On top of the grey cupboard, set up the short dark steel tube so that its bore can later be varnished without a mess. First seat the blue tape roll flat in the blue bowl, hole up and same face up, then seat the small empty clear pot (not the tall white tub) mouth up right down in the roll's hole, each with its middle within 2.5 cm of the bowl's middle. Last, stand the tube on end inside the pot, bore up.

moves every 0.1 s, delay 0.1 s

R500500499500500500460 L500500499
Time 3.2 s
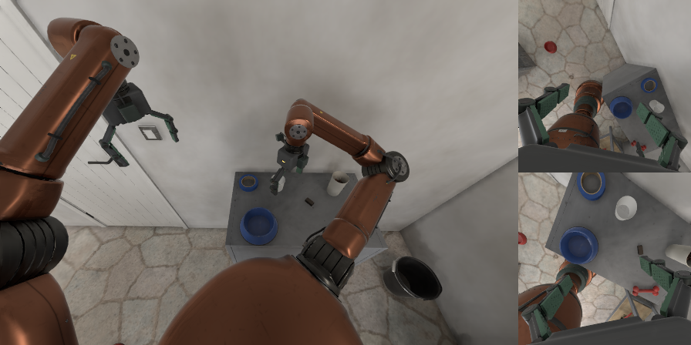C549 R527636353500600500572500569138e604609345 L419590348500600500572500569138e411563267

R500503501500501500460
R501509504500502500460e503502497
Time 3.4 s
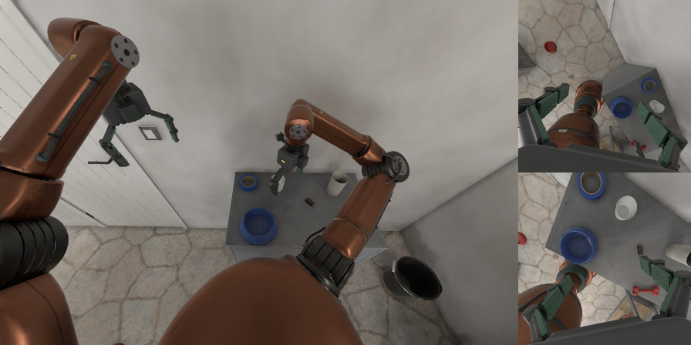C549 R527636353500600500572500569135e604609345 L419590348500600500572500569138e411563267

R503521509501505500460e508513495
R505534514501509500460e509522494
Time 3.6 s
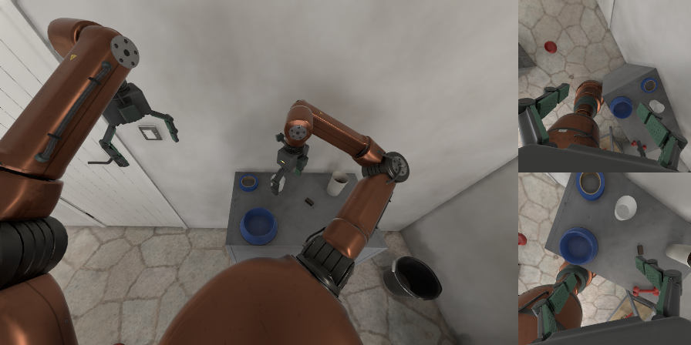C549 R528639354500600500574500568116e605610345 L419590348500600500572500569138e411563267

R507548520502512501460e511533491
R508557526502515501460 L500499500
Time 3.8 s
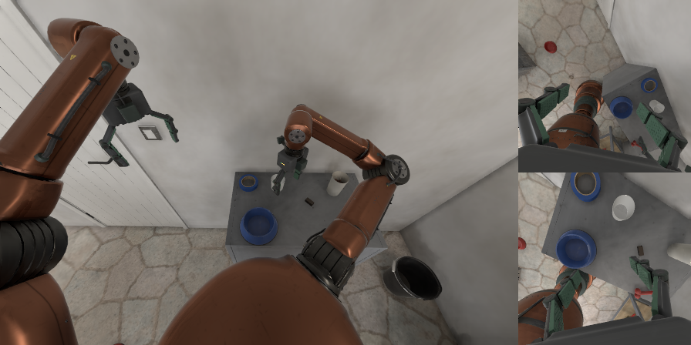C549 R528646357500600501578500563098e607615344 L419590348500600500572500569138e410563267

R505561530502517501460
R497558532502518501460
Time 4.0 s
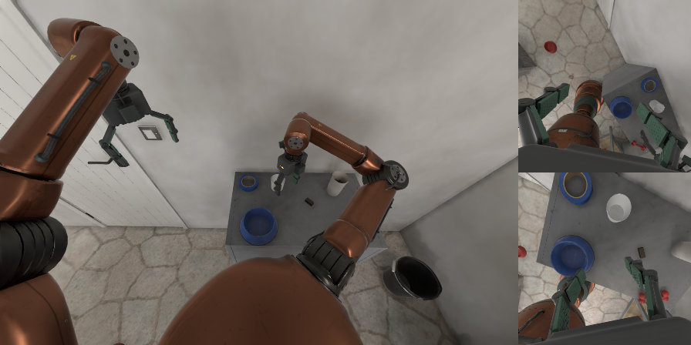C549 R529653360499600501581500558084e608618343 L419590348500600500572500569138e410563267

R484549535502517501460
R470540537503517501460
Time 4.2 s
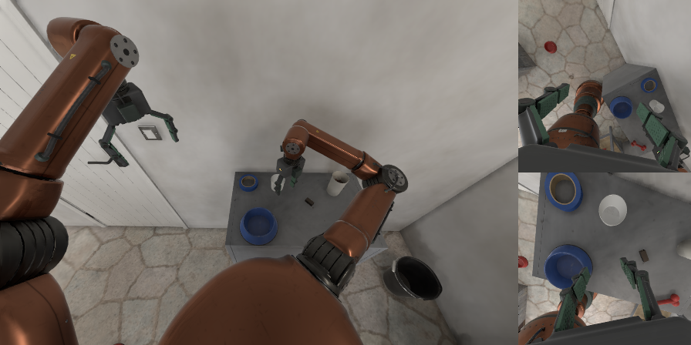C549 R529662365499600502587500549066e609622341 L419590348500600500572500569138e410563267

R461529537503516501467
R459520534503514501500e468472528
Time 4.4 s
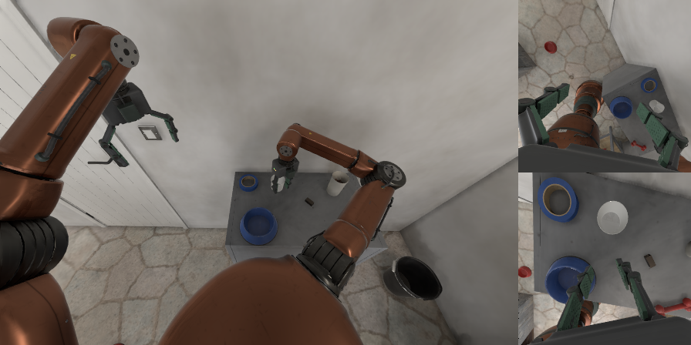C549 R524669371500600503591499541048e607620343 L419590348500600500572500569138e411563267

R461514530503512501500e467488528
R461512530503512502500e464513529 Le500500500
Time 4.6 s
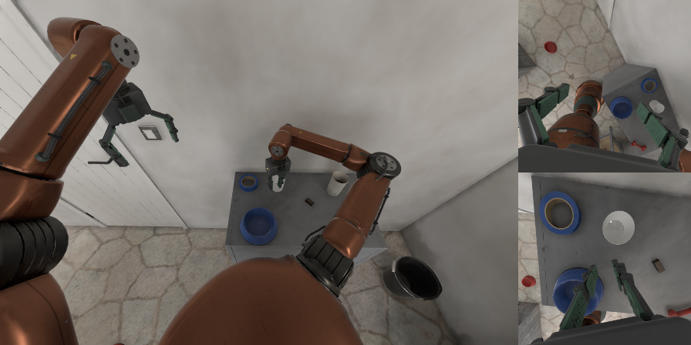C549 R517673378501600504595498533028e600614350 L419590348500600500572500569138e411563267

R454514534503514502500
R446516539502516502500
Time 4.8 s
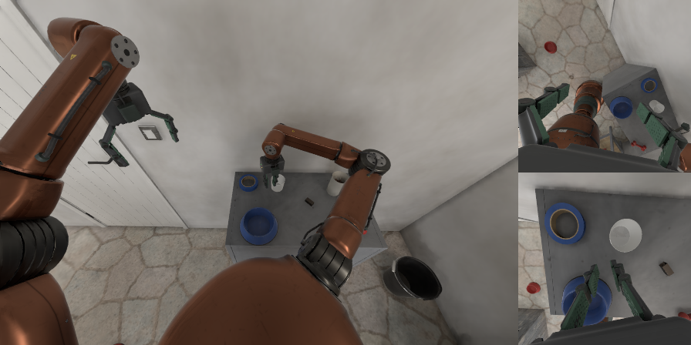C549 R510675383500600505597499526028e593618355 L419590348500600500572500569138e411563267

R441519542502517501500
R442521542503517501500
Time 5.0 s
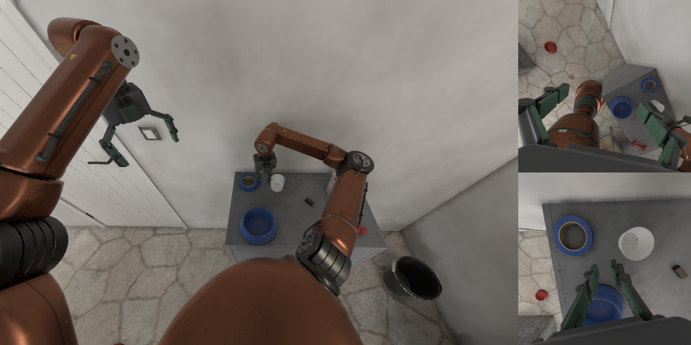C549 R504677388500600505598499519028e589622358 L419590348500600500572500569138e410563267

R449523538503515501500
R458523533503513501500
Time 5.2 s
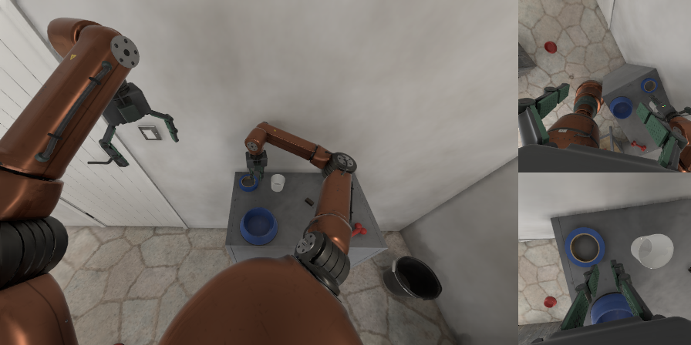C549 R495681395500600506600499510028e579629363 L419590348500600500572500569138e411563267

R471520525503510501500
R481515517502508501500
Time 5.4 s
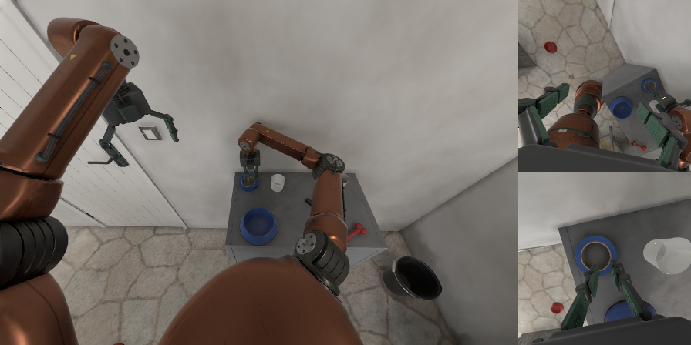C549 R488685400501600507600499503028e570633367 L419590348500600500572500569138e411563267

R491509509
R496503504
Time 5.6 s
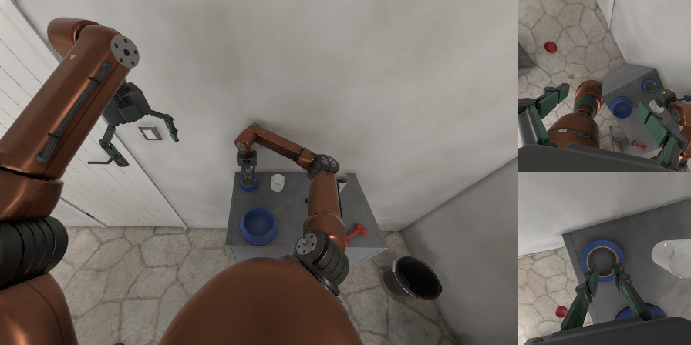C549 R485688403501600508600499498028e566635368 L419590348500600500572500569138e411563267

hold
hold
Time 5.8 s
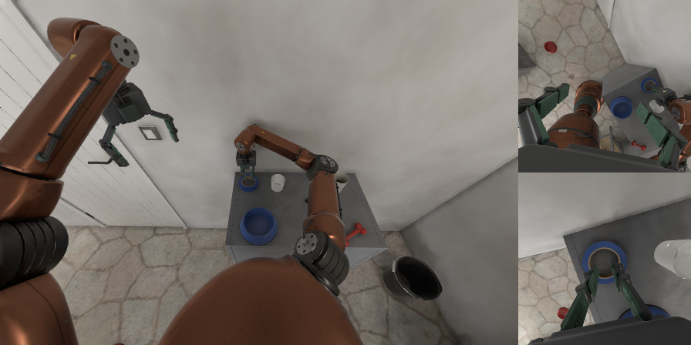C549 R485688404500600508600500497028e565636368 L419590348500600500572500569138e411563267

R500503500
R499507500501500500500
R499515499
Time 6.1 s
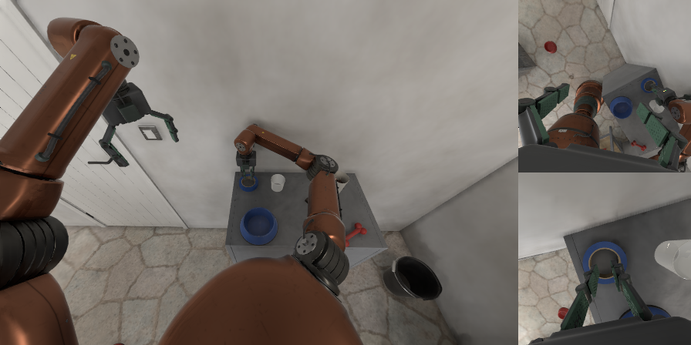C549 R485689404500600508600500497028e565636368 L419590348500600500572500569138e411563267

R499521499
R499525499e500514497
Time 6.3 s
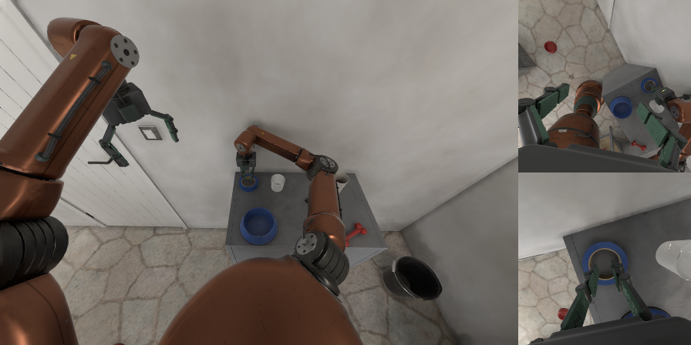C549 R484690404500600509600500497028e565637368 L419590348500600500572500569138e411563267

R499525500
R500521500
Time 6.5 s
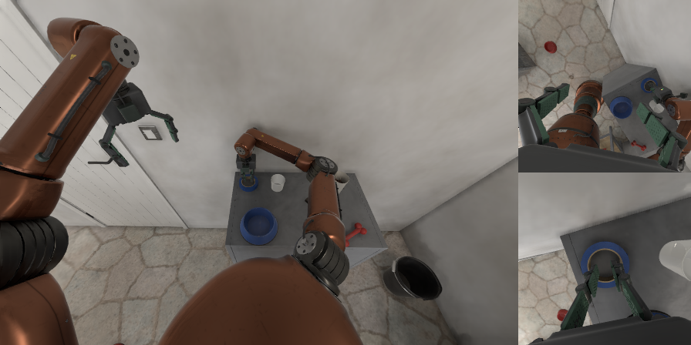C549 R484694404501600509600500497028e565638367 L419590348500600500572500569138e411563267

R500514500
R500508500
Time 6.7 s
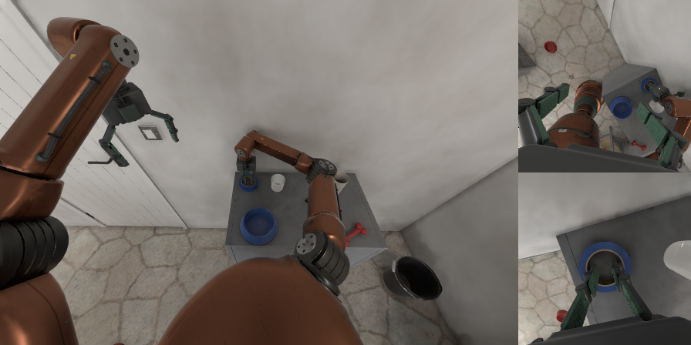C549 R484699404501600509600500497028e565641367 L419590348500600500572500569138e411563267

hold
R500501499
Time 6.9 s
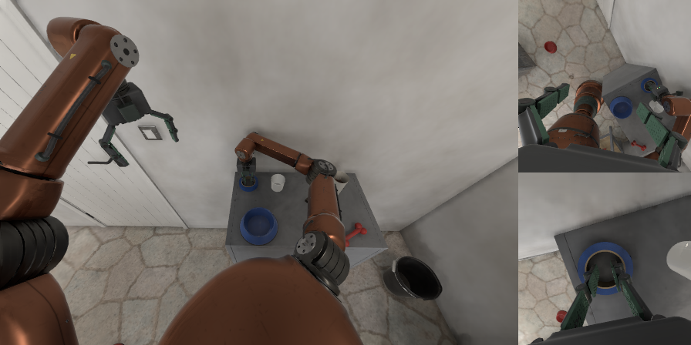C549 R484700404500600509600500497028e565641367 L419590348500600500572500569138e411563267

hold
hold
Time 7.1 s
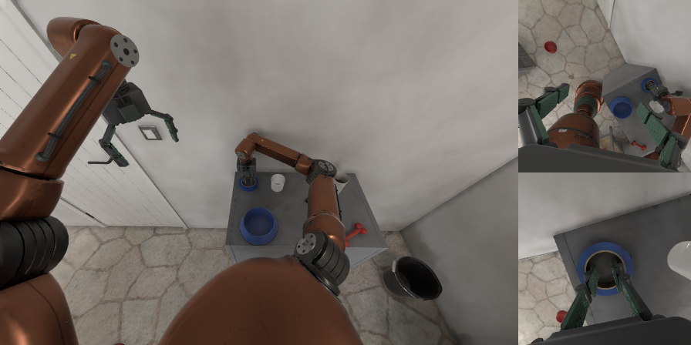C549 R484700404500600509600500497028e565641366 L419590348500600500572500569138e411563267

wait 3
R500499499
hold
hold
R500499500500500500530
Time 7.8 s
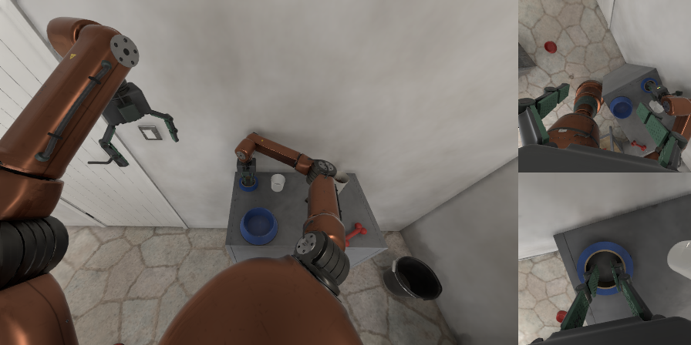C549 R484700403500600509600500497028e565641366 L419590348500600500572500569138e411563267

hold
hold
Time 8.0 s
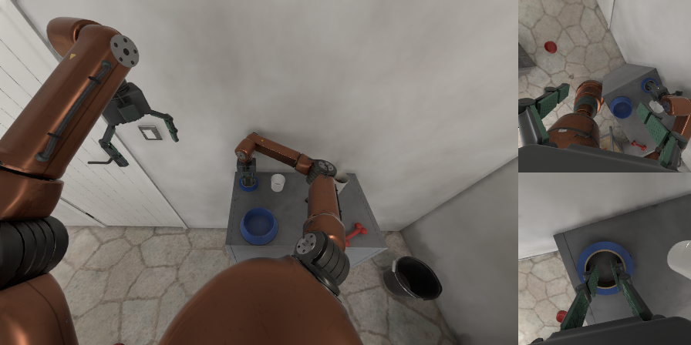C549 R484700404500600509600500497035e565641367 L419590348500600500572500569138e411563267

hold
hold
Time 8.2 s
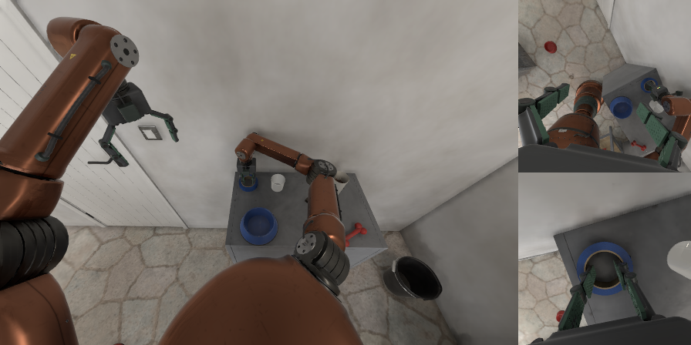C549 R484700404500600509600500497046e565641366 L419590348500600500572500569138e411563267

hold
hold
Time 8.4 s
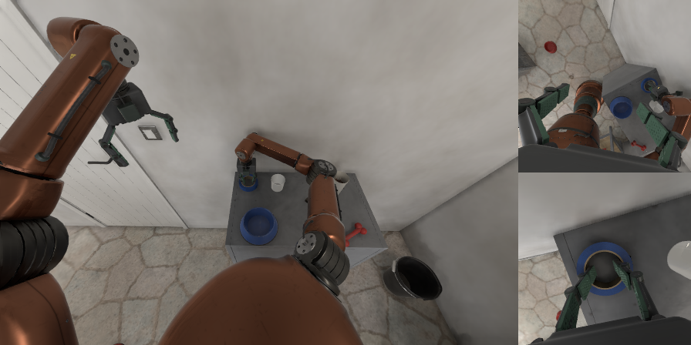C549 R484700404500600509600500497055e565641366 L419590348500600500572500569138e411563267

hold
R500497499
R500494499
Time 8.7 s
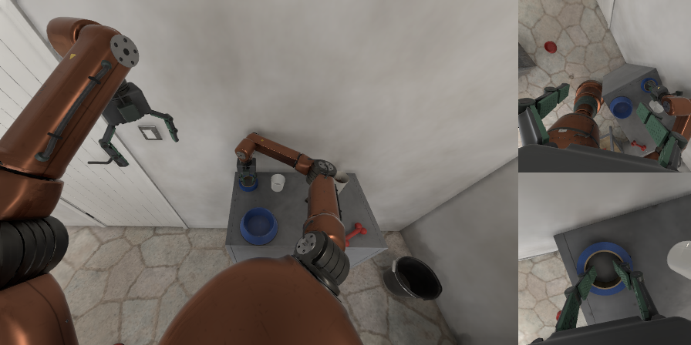C549 R484700404500600509600500497055e565641367 L419590348500600500572500569138e411563267

R500485497500498500500
R501473494500497500500
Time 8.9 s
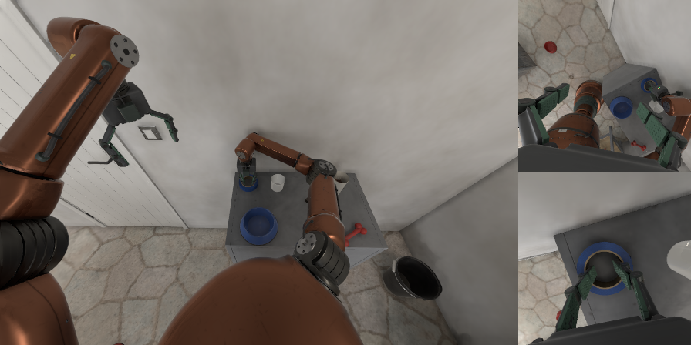C549 R484699403500600509600500497055e565641366 L419590348500600500572500569138e411563267

R503461486500493500500
R505452477500490500500
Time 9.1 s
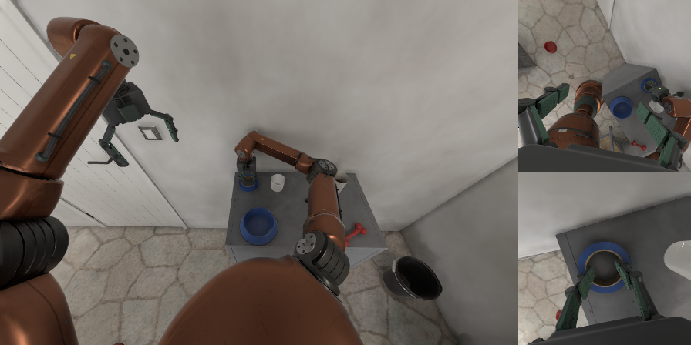C549 R485695402500600509600500499056e566638367 L419590348500600500572500569138e411563267

R508452465500487500500
R511460454500485500500
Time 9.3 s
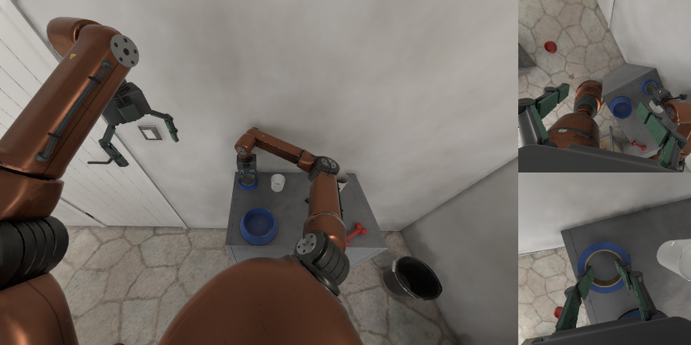C549 R485689400500600509600500503056e567636367 L419590348500600500572500569138e411563267

R514473443500483500500e526475493
R516486434499483499500e530478491
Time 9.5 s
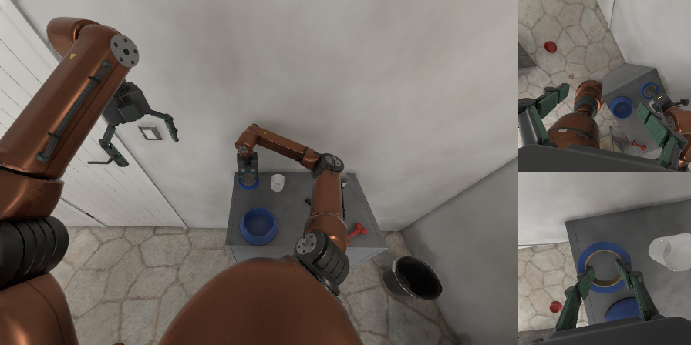C549 R486682394499600510599500511056e570632367 L419590348500600500572500569138e411563267

R517494428499482499500e529481490
R518498424499482499500e525485490
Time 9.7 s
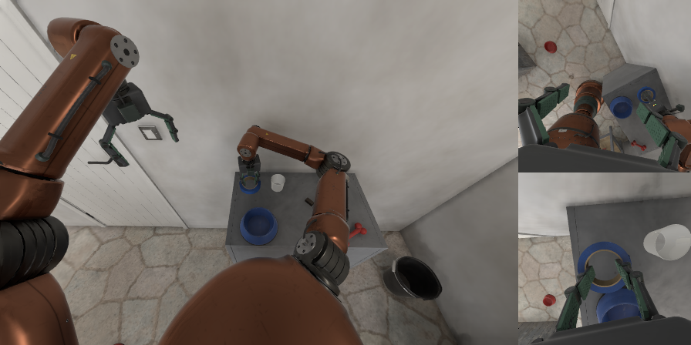C549 R489679384498599510598500520056e575628365 L419590348500600500572500569138e411563267

R518500424499482500500
R518501424499482500500
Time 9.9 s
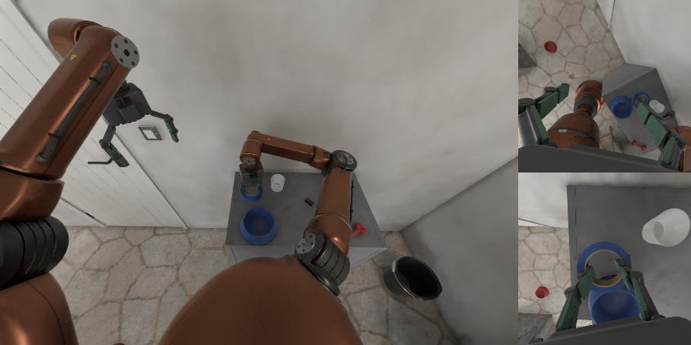C549 R492678369497599510595500532056e581625363 L419590348500600500572500569138e411563267

R518504427498483499500
R516507433498485499500
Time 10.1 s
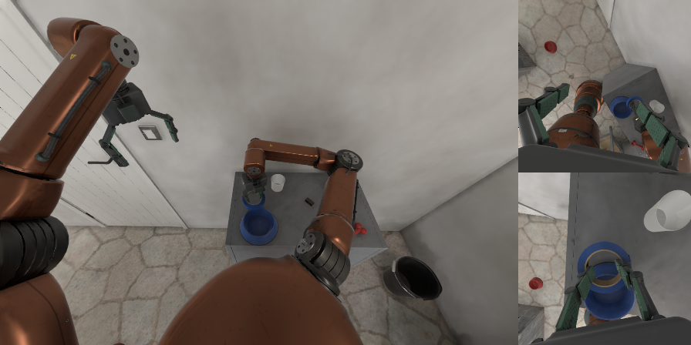C549 R495679358496599510591500541056e583623361 L419590348500600500572500569138e411563267

R513509445498487499500
R509509459498490500500
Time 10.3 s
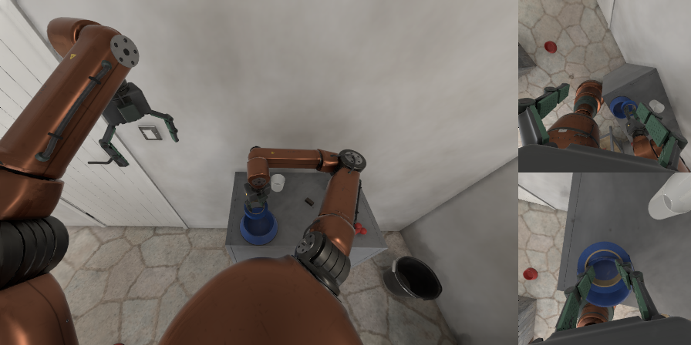C549 R497679349496599509588499547056e584623361 L419590348500600500572500569138e411563268

R506507473
R503504486499497500500
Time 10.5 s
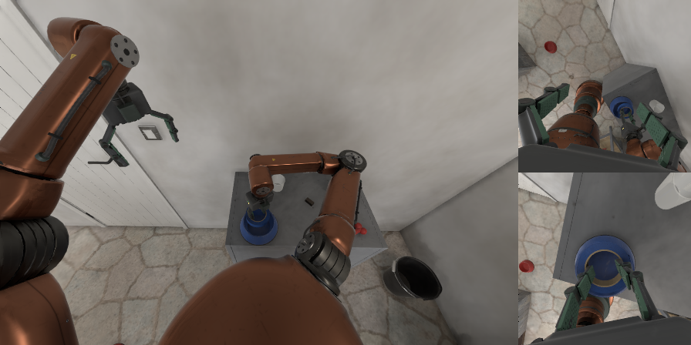C549 R499681342495600509585499553056e584623361 L419590348500600500572500569138e411563267

R501502494
hold
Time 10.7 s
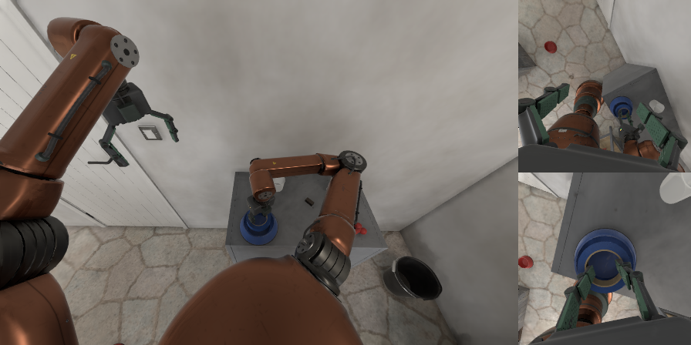C549 R499682338495600508584500555056e584624361 L419590348500600500572500569138e411563267

hold
hold
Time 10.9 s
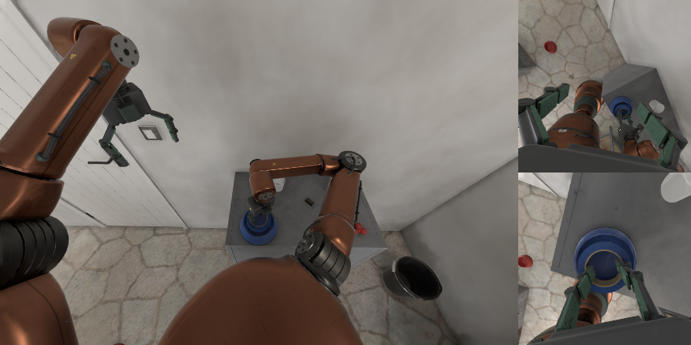C549 R499682338495600508583500555056e584624361 L419590348500600500572500569138e411563267

R500504499
R500509499
R500517499
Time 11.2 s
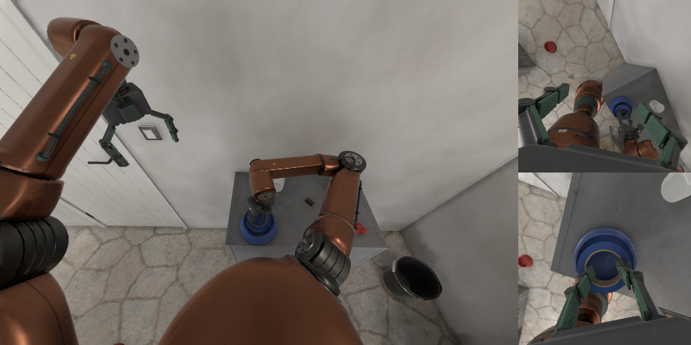C549 R499682338495600508584500555056e584624361 L419590348500600500572500569138e411563267

R500523500
R501526499
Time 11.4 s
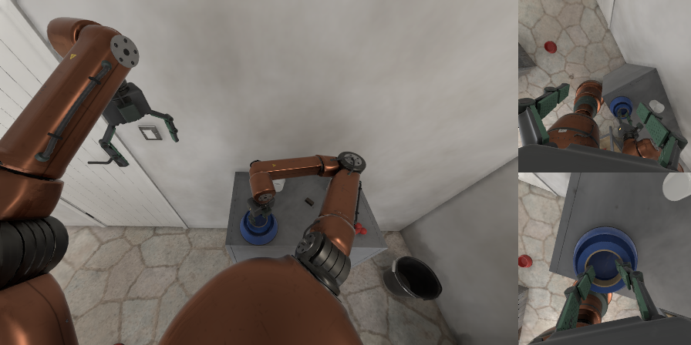C549 R499685338495600508584500555056e585626361 L419590348500600500572500569138e411563267

R501525500
R500518500
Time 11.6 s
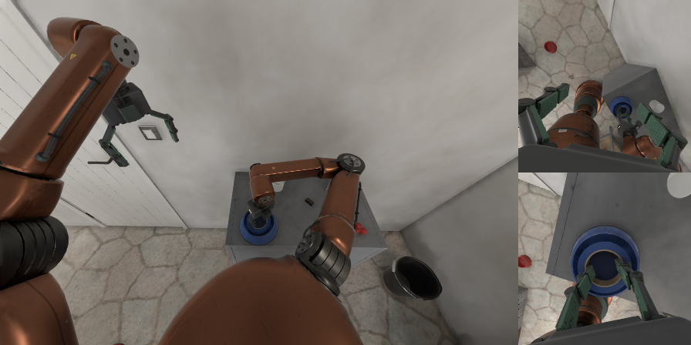C549 R499689338495600507584500555056e585628360 L419590348500600500572500569138e411563267

R500512499
hold
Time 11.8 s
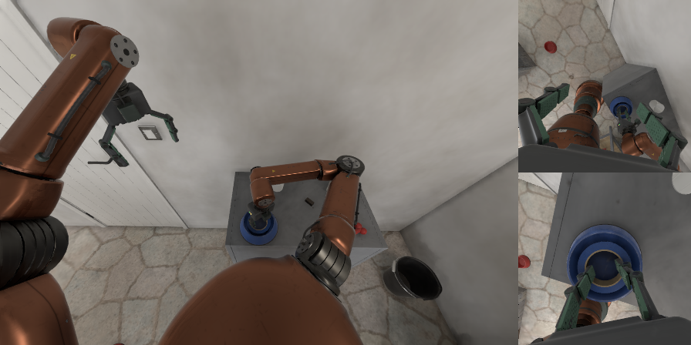C549 R500693338495600507584500555056e585629360 L419590348500600500572500569138e411563267

hold
R500502499
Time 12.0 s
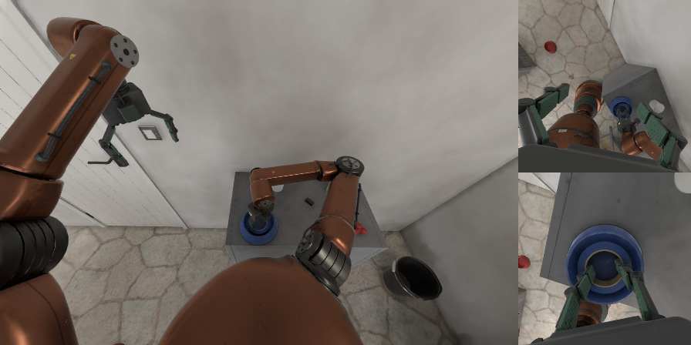C549 R499694338495600508584500555057e585630360 L419590348500600500572500569138e411563267

hold
hold
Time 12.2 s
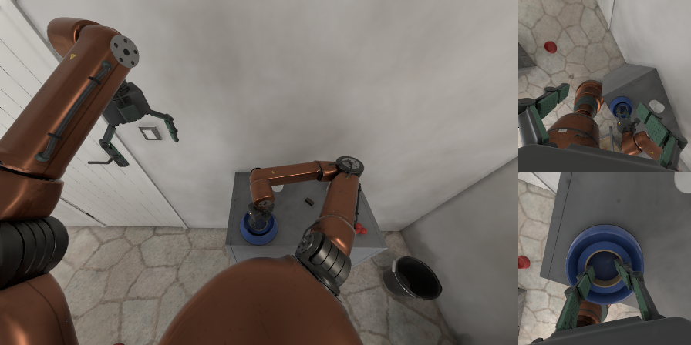C549 R499694338495600508584500555057e585630360 L419590348500600500572500569138e411563267

R500502499500500500490
R500502499500500500490
R500502499500499500490
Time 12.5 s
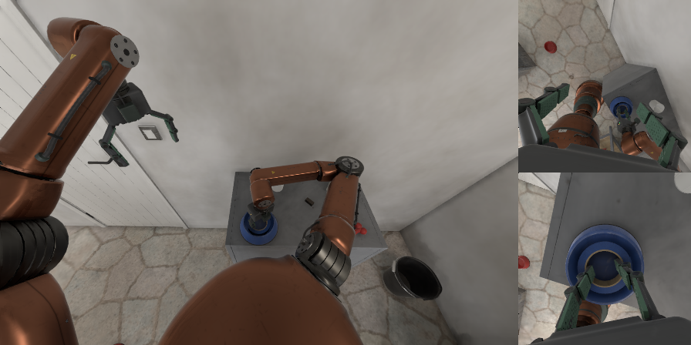C549 R499694338495600508584500555055e585630360 L419590348500600500572500569138e411563267

R500501499500499500490
R500500500500500500490
